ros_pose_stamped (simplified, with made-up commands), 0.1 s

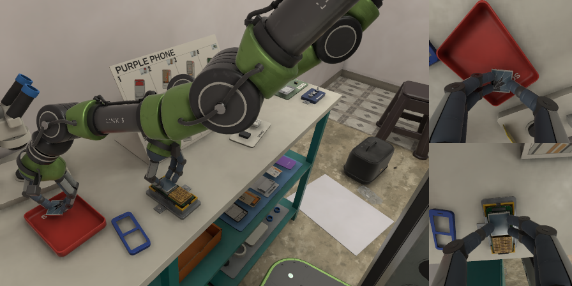R 481 212 53, 0 0 -100, -10 -99 0, 21, tips 0 -19 144, 12 19 146, -12 19 146. L 641 417 46, 0 0 -100, 78 63 0, 21, tips 0 19 144, 12 -19 146, -12 -19 146. Base. Camera 83 646 612, 41 -69 -60, -84 -55 5
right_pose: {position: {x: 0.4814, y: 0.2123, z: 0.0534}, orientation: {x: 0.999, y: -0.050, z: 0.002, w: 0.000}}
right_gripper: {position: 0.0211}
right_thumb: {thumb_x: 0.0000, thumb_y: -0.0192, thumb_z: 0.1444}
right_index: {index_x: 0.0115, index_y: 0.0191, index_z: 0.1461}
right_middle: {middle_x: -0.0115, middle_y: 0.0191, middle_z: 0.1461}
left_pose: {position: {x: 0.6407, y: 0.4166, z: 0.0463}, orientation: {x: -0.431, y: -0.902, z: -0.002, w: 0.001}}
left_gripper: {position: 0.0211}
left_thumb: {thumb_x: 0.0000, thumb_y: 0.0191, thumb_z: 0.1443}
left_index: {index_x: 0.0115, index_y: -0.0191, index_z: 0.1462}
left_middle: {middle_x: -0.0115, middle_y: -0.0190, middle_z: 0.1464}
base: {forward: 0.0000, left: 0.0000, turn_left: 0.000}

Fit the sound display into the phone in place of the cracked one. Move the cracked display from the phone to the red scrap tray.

right_pose: {position: {x: 0.4812, y: 0.2116, z: 0.0523}, orientation: {x: 0.999, y: -0.050, z: 0.002, w: 0.001}}
right_gripper: {position: 0.0063}
right_thumb: {thumb_x: 0.0000, thumb_y: -0.0120, thumb_z: 0.1420}
right_index: {index_x: 0.0115, index_y: 0.0134, index_z: 0.1443}
right_middle: {middle_x: -0.0115, middle_y: 0.0133, middle_z: 0.1443}
left_pose: {position: {x: 0.6392, y: 0.4139, z: 0.0438}, orientation: {x: -0.431, y: -0.902, z: -0.001, w: 0.001}}
left_gripper: {position: 0.0064}
left_thumb: {thumb_x: 0.0000, thumb_y: 0.0117, thumb_z: 0.1419}
left_index: {index_x: 0.0115, index_y: -0.0127, index_z: 0.1443}
left_middle: {middle_x: -0.0115, middle_y: -0.0126, middle_z: 0.1445}
